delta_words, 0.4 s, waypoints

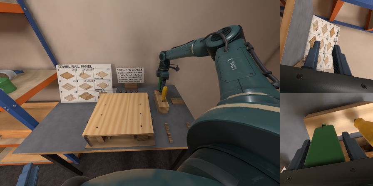R 159 385 584, 1 100 -2, 6 -2 -100, 62. L -394 430 98, -51 2 86, -2 -100 1, 26. Base. Head -32 38. Camera 542, 0 62 79, 100 0 0

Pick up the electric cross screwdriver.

R right 0 tipaway 0 close 40 L right 0 B500500500
